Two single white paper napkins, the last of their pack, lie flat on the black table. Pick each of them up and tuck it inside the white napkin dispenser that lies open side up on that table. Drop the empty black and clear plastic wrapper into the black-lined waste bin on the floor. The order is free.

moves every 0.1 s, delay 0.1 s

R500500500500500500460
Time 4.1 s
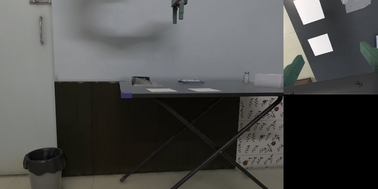C507 R550441552500600500490500599110e494391486

R498504498500500500460
R495511494500500500465
R491522489500499500500
R486533485
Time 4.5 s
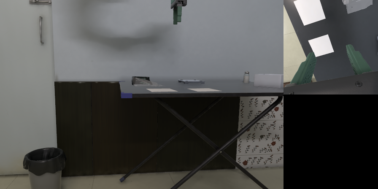C507 R548446549500600500489500599060e492394484

R483540481500499500500e480521483
R482543479500498500500e477521482
R481544478500498500500e476521483
R480545478e475521484
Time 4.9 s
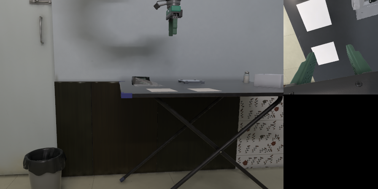C507 R540465541500600500487500599060e482403476

R481544478500499500500e475520486
R482545479500498500500e475520488
R482543480500498500500
R483540481500498500500
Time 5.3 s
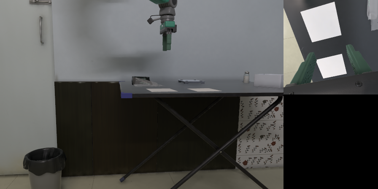C507 R532484532500600500484500599060e472412471

R486532484
R490522489
R495512494
hold
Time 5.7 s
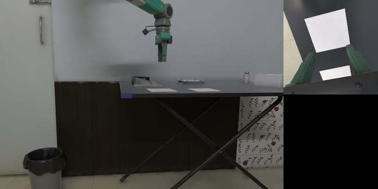C507 R527495526500600500483500599060e465417469

hold
R501500500
hold
R500501500
R500505500e501503499
R500513500e501511499
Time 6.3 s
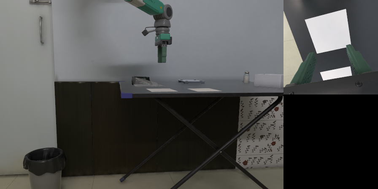C507 R527495526500600500483500599060e466418469

R500519500e500519500
R500520500e500520500
R500516500e500516500
R500507500
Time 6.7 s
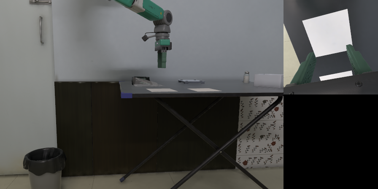C507 R527503526500600500483500599060e466425469

hold
hold
R500501500
hold
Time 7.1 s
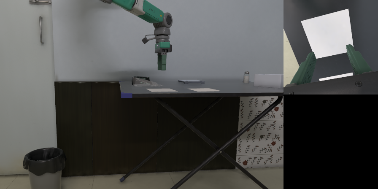C507 R527504526500600500483500599060e466426469

R500501500
R500508499
R500518499500499500500
R499530499
R500539499
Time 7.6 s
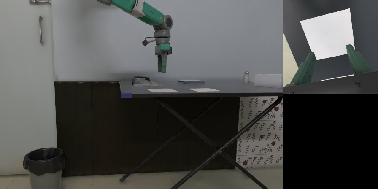C507 R527510526500600500483500598060e465430470

R500541499
R500536499500499499500e501515507
R500525499
R500516500
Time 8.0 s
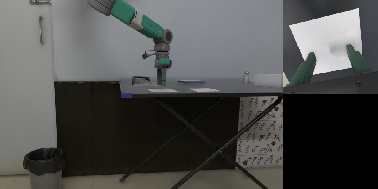C507 R527526525500600500482500598060e466437474

R500507500
hold
R499503500
hold
R499503500500500500495
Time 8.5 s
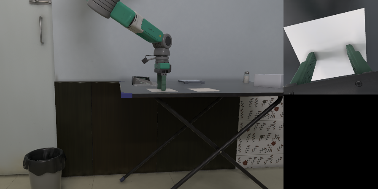C507 R528528526500600500482500598060e465437474

hold
R499502500500500500495
hold
R499502500500500500495
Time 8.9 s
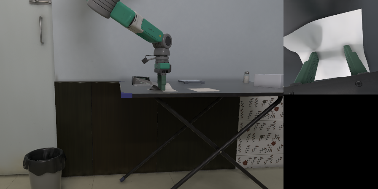C507 R528528525500600500482500598050e465437474

hold
R499502500500500500495
hold
R499502501500500500495
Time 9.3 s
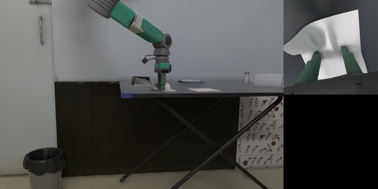C507 R528528525501600500482500598041e465437474

hold
R499502500500500501495
hold
R499502500500500500495
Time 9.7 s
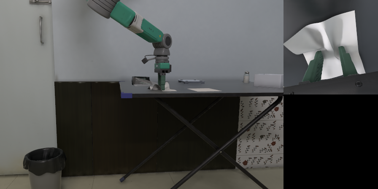C507 R528528525500600500482500598031e466437474

hold
R499502500500500500495
hold
R499502500500500500495
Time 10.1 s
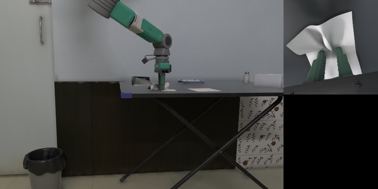C507 R528528525500600500482500598021e465437474

hold
R499502501500500500495
hold
R499502500500500500497
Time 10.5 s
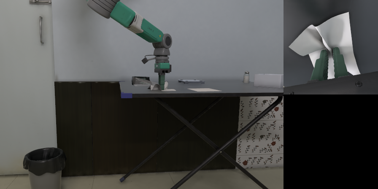C507 R528528525501600500482500598012e465437474

hold
R499502500500500500497
hold
R499502500500500501497
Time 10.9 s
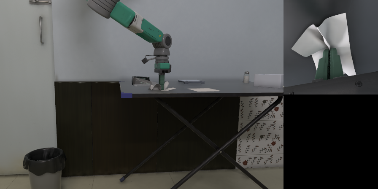C507 R528528525501600500482500598002e465437474

hold
R499502500500500500500
R499496500500500500505
R499487500
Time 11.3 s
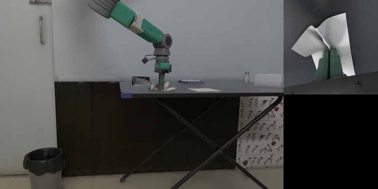C507 R528528525500600500482500598002e465437474

R501473500
R502463500
R504458501e504478492
R509456502e509476495
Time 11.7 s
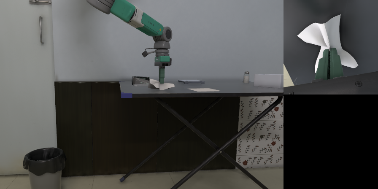C507 R528516526500600500482500598002e466430471

R519459505500499500500e515479500
R527464507500497500500
R535472509500494500500
R542480511500490500500
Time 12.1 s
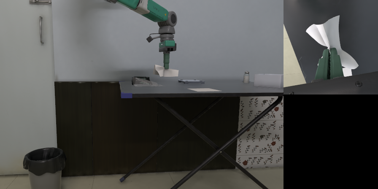C507 R537499528500600500479500598002e475423473

R546489512500489500500e536491524
R548495512500490500500e536493528
R549498512500491499500e534496531
R549500512500491499500e533496534
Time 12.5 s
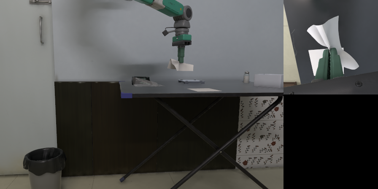C507 R557495533499600500464499593002e490420485

R546501511500491499500
R542500510500492499500
R531500507499494499500
R521501505499496499500
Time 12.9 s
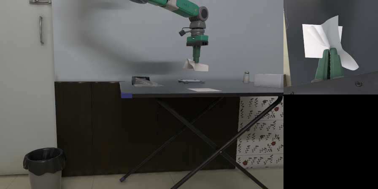C507 R576494537499600501453499588002e502419500

R510501501
R503501500
R500500500500500499500
hold
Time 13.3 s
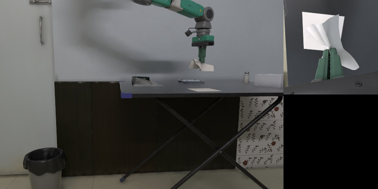C507 R580495538500600500451500587002e503419502

hold
hold
hold
hold
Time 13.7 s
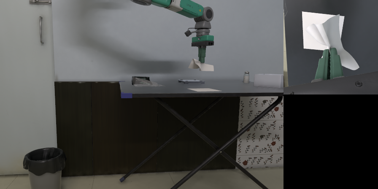C507 R580494538500600500451500587002e503419502

B504500501
B511500503
B520500505
B529500507
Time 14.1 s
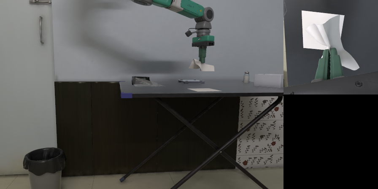C507 R583495539500600500450500587002e508419503

R501500500 B537500509
B544499510
B550499512
B556499514
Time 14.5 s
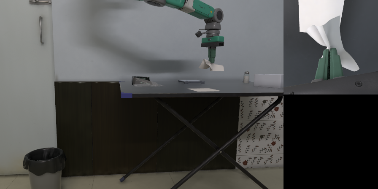C507 R600495545500600500448500585002e527419507

B561498515
B565496515
B568495516
B569496517
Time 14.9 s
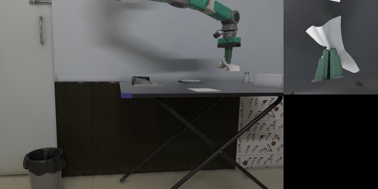C507 R627495555500600500444500583002e557419513

B570495517
B568493517
B566492516
B563492515
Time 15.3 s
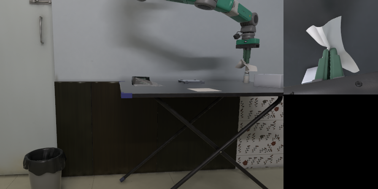C507 R657495566500600500440500580002e589419521

B561492515
B555492514
B550492512
B544492511
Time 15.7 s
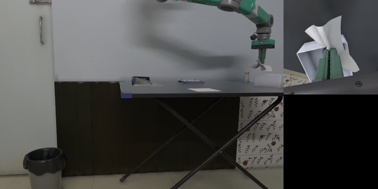C507 R682495576500600500436500577002e615419527

B537493509
B529495507
B520496505
B511498503
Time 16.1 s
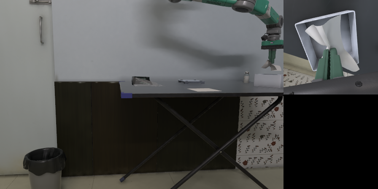C507 R697494581500600500434500575002e629419530

hold
hold
hold
hold
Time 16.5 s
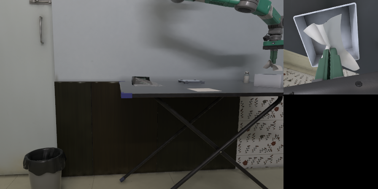C507 R698495582500600500434500575002e630419531

hold
hold
hold
hold
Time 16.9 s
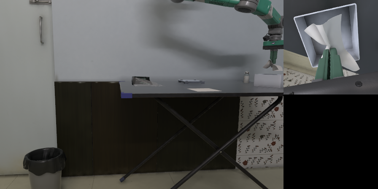C507 R698495582500600500434500575002e630419531

hold
hold
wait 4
R500504500e500504500
R500510500e500510500
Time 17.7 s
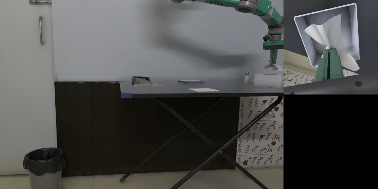C507 R698495582500600500434500575002e630420531

R500517500e500517500
R500523500e500522500
R500528500e500526501
R500526500e500525501
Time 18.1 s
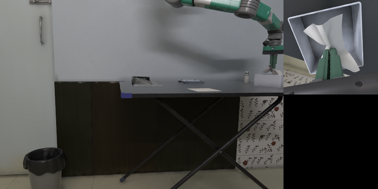C507 R698505582500600500434500575002e630429531

R500523500e500523500
R500522500e500522500
R500521500e500521500
R500520500e500520500
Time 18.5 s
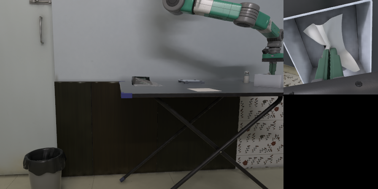C507 R698515582500600500434500575002e630439531

R500519500e500519500
R500519500e500519500
R500517500e500518500
R500514500e500516499
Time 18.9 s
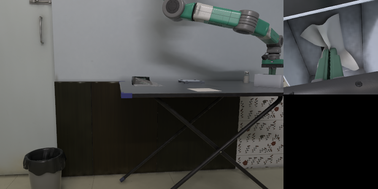C507 R698523582500600500434500575002e630447531

R500508500e501511498
hold
hold
hold
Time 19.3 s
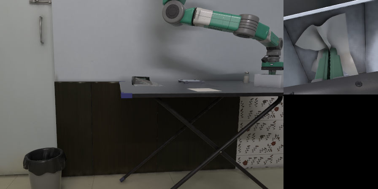C507 R698525582500600500434500575002e630450530

hold
hold
R500499500500500500540
R500498500500500500540
R500497500500500500540
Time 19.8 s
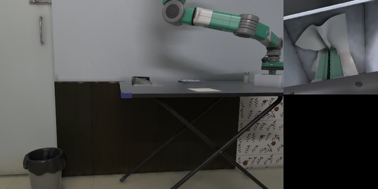C507 R698525582500600500434500575015e630450530

R500495500500500500534
R500490500
R500483500
R500472500
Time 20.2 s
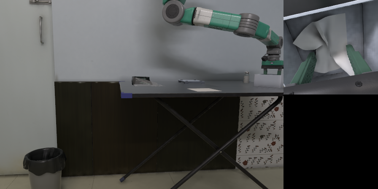C507 R698521582500600500434500575059e630448529

R499463500
R494460499e500478490
R486462498e497477484
R471474496500502501500
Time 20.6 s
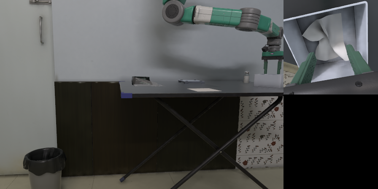C507 R696505582501600500434501575059e630439524

R458489495500503501500
R451500494500503501500
R450504494500503501500e481504468
R449505494500504501500e481504471
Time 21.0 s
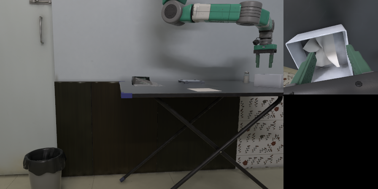C507 R678501580501600500437501578059e623439510

R450506494500504501500e482504475
R450506494500503501500e481506476
R450506494500503501500e481505477
R452506495501503502500e482505480
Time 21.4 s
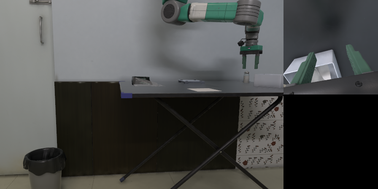C507 R657503577501600499441501581059e614441500

R458505496501503502500
R469503497500502501500
R480502498
R491502499
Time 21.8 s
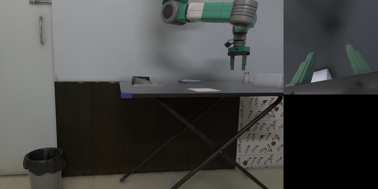C507 R641504575501600500444501583059e609443494

R497501500
hold
hold
B499500499
B493501493
